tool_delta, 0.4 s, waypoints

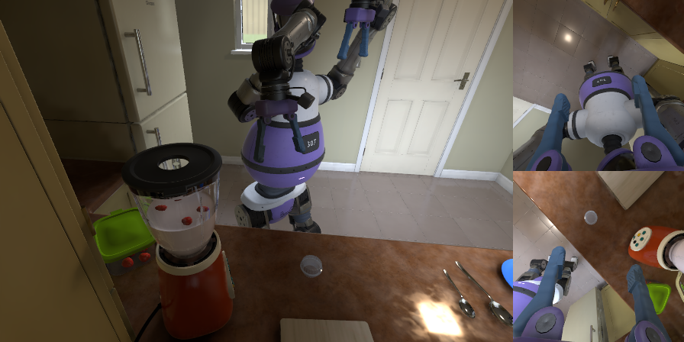R 56 268 545, 11 97 -22, -88 -1 -48, 100. L 304 94 889, 0 100 0, -79 0 -62, 100. Camera 585, 0 51 86, 100 0 0

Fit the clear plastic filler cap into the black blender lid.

R511473590498512508500 L500500500
